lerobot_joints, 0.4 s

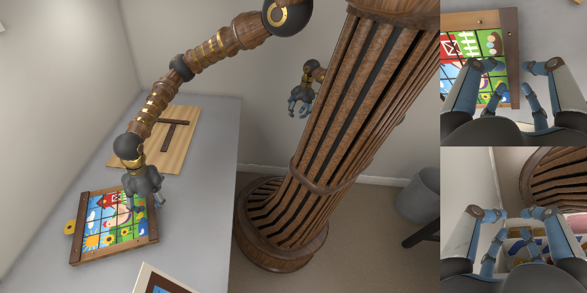R joints -1 -36 1 138 1 -102 -89, 266 -242 23, 0 0 -100, 1 100 0, 50, tips 0 -35 178, 35 0 179, 0 35 179, -35 0 179. L joints 19 58 108 108 -54 -86 -20, 155 717 56, 0 0 -100, 42 -91 0, 58, tips 0 39 179, 39 0 179, 0 -39 179, -39 0 179. Torso joints 450. Base. Camera -362 755 785, 59 -41 -70, -56 -83 2
{"right_j1.pos": -1.2, "right_j2.pos": -35.7, "right_j3.pos": 1.1, "right_j4.pos": 137.8, "right_j5.pos": 0.8, "right_j6.pos": -102.2, "right_j7.pos": -89.0, "right_grip.pos": 25, "right_thumb_x.pos": 0.0, "right_thumb_y.pos": -34.6, "right_thumb_z.pos": 178.5, "right_index_x.pos": 34.6, "right_index_y.pos": 0.0, "right_index_z.pos": 178.8, "right_middle_x.pos": 0.0, "right_middle_y.pos": 34.6, "right_middle_z.pos": 178.8, "right_ring_x.pos": -34.6, "right_ring_y.pos": 0.0, "right_ring_z.pos": 178.8, "left_j1.pos": 19.3, "left_j2.pos": 57.6, "left_j3.pos": 108.1, "left_j4.pos": 108.5, "left_j5.pos": -53.6, "left_j6.pos": -85.6, "left_j7.pos": -19.6, "left_grip.pos": 30, "left_thumb_x.pos": 0.0, "left_thumb_y.pos": 38.7, "left_thumb_z.pos": 178.9, "left_index_x.pos": 39.0, "left_index_y.pos": -0.1, "left_index_z.pos": 179.0, "left_middle_x.pos": -0.4, "left_middle_y.pos": -38.6, "left_middle_z.pos": 179.1, "left_ring_x.pos": -38.9, "left_ring_y.pos": 0.2, "left_ring_z.pos": 179.1, "t1.pos": 449.5, "forward.pos": 0.0, "left.pos": 0.0, "turn_left.pos": 0.0}

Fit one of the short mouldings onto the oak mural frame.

{"right_j1.pos": -1.2, "right_j2.pos": -35.6, "right_j3.pos": 1.1, "right_j4.pos": 137.8, "right_j5.pos": 0.8, "right_j6.pos": -102.3, "right_j7.pos": -89.1, "right_grip.pos": 25, "right_thumb_x.pos": 0.0, "right_thumb_y.pos": -34.7, "right_thumb_z.pos": 178.2, "right_index_x.pos": 34.3, "right_index_y.pos": 0.0, "right_index_z.pos": 178.9, "right_middle_x.pos": 0.0, "right_middle_y.pos": 34.3, "right_middle_z.pos": 178.9, "right_ring_x.pos": -34.3, "right_ring_y.pos": 0.0, "right_ring_z.pos": 178.9, "left_j1.pos": 15.6, "left_j2.pos": 59.2, "left_j3.pos": 108.8, "left_j4.pos": 111.3, "left_j5.pos": -54.6, "left_j6.pos": -85.9, "left_j7.pos": -20.0, "left_grip.pos": 24, "left_thumb_x.pos": 0.0, "left_thumb_y.pos": 35.5, "left_thumb_z.pos": 177.6, "left_index_x.pos": 34.8, "left_index_y.pos": -0.1, "left_index_z.pos": 177.4, "left_middle_x.pos": -0.4, "left_middle_y.pos": -33.7, "left_middle_z.pos": 177.5, "left_ring_x.pos": -33.4, "left_ring_y.pos": -0.1, "left_ring_z.pos": 177.5, "t1.pos": 448.9, "forward.pos": 0.0, "left.pos": 0.0, "turn_left.pos": 0.0}
